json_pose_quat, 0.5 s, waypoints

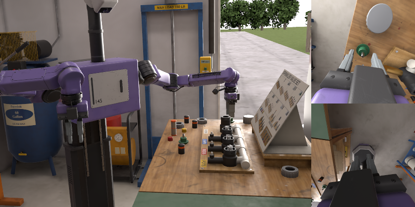R 390 -310 187, 0 0 -100, -50 -86 0, 23. L 259 680 44, 0 0 -100, 78 -63 0, 55. Base. Camera 1395 -799 553, -75 62 -23, 65 76 -4
{"right": {"position": [0.390, -0.310, 0.187], "rotation": [0.000, 0.965, -0.261, 0.001], "gripper": 0.023}, "left": {"position": [0.259, 0.680, 0.044], "rotation": [0.002, -0.903, -0.430, 0.002], "gripper": 0.055}, "base": [0.000, 0.000, 0.000]}

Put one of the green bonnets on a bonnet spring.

{"right": {"rotation": [0.001, 0.965, -0.262, 0.001]}, "left": {"position": [0.259, 0.680, 0.021], "rotation": [0.002, -0.903, -0.430, 0.001]}}
